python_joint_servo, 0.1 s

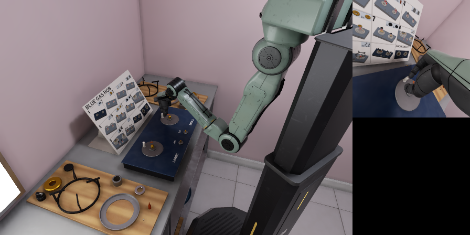R joints -19 5 116 -18 -86 26, 578 120 119, 4 0 -100, 98 -20 4, 10, tips 19 36 149, 21 77 150, 8 52 89, -13 48 80. Torso joints 687. Base. Camera -322 630 865, 66 -44 -61, -54 -84 1
arm.servo_j([-0.331, 0.088, 2.024, -0.322, -1.497, 0.454])
arm.gripper.move(0.010)
arm.move_thumb(0.019, 0.036, 0.149)
arm.move_index(0.021, 0.077, 0.150)
arm.move_middle(0.008, 0.052, 0.089)
arm.move_ring(-0.013, 0.048, 0.080)
torso.move(0.687)
base.move(0.000, 0.000, 0.000)

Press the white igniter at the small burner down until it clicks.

arm.servo_j([-0.329, 0.078, 1.999, -0.320, -1.466, 0.463])
arm.move_thumb(0.019, 0.035, 0.149)
arm.move_index(0.021, 0.076, 0.150)
arm.move_ring(-0.013, 0.048, 0.079)
